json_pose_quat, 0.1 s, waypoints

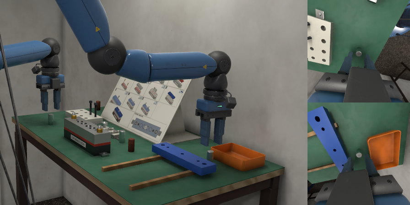R 551 -340 76, 0 0 -100, 99 -10 0, 38. L 311 281 71, 0 0 -100, -99 -10 0, 38. Base. Camera -248 -1121 415, 59 78 -21, 81 -59 4
{"right": {"position": [0.551, -0.340, 0.076], "rotation": [0.001, -0.742, -0.670, 0.001], "gripper": 0.038}, "left": {"position": [0.311, 0.281, 0.071], "rotation": [0.002, -0.742, 0.670, -0.001], "gripper": 0.038}, "base": [0.000, 0.000, 0.000]}

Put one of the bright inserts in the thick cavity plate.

{"right": {"position": [0.551, -0.340, 0.071], "rotation": [0.001, -0.741, -0.672, 0.000]}, "left": {"position": [0.310, 0.282, 0.072]}}
